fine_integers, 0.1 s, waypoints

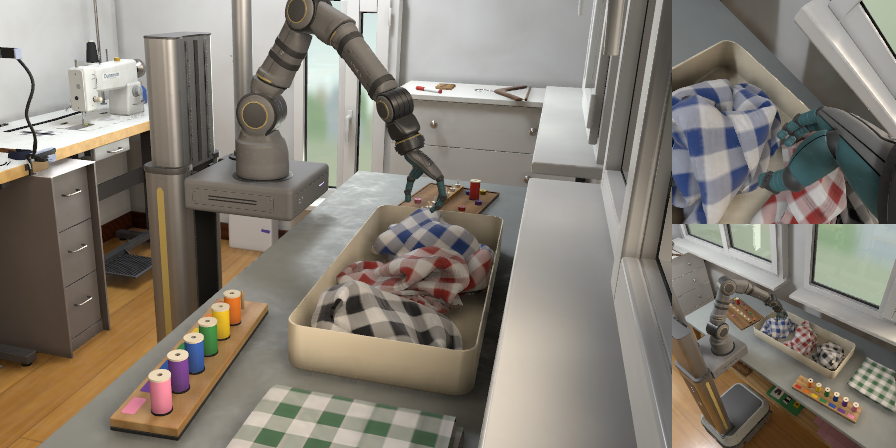R 482 -119 147, -19 2 -98, 97 -15 -19, 47, tips 13 9 105, 20 69 105, 5 69 105. Base. Camera 723 -1545 580, -28 91 -32, 95 30 2
48197,-11893,14664,-22717,-19505,1983,4707,1254,919,10469,1978,6885,10522,500,6887,10535,0,0,0

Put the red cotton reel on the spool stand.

51609,2476,14602,-21662,-20952,1863,4677,1288,898,10462,1973,6926,10586,497,6893,10531,7,18,-1
